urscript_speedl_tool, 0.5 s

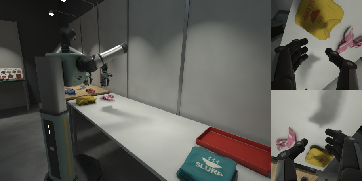R -334 268 1462, 3 100 7, -38 7 -92, 45, tips 0 -32 145, 23 30 147, 0 30 146, -23 30 147. L -568 270 1560, 3 100 6, 38 -7 92, 44, tips 0 32 145, 23 -30 146, 0 -30 146, -23 -30 147. Base. Camera 533, 0 22 98, 100 -1 0

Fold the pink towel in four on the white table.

speedl(in_tool([0.000, 0.001, 0.000, 0.00, 0.00, 0.00]), a=5) # right
rq_move(164) # right
set_thumb([0.000, 0.000, 0.000]) # right
set_index([0.000, 0.000, 0.000]) # right
set_middle([0.000, 0.000, 0.000]) # right
set_ring([0.000, 0.000, 0.000]) # right
speedl(in_tool([0.000, -0.001, 0.000, 0.00, 0.00, 0.00]), a=5) # left
rq_move(165) # left
set_thumb([0.000, 0.000, 0.000]) # left
set_index([0.000, 0.000, 0.000]) # left
set_middle([0.000, 0.000, 0.000]) # left
set_ring([0.000, 0.000, 0.000]) # left
set_base([0.009, 0.027, 0.011])
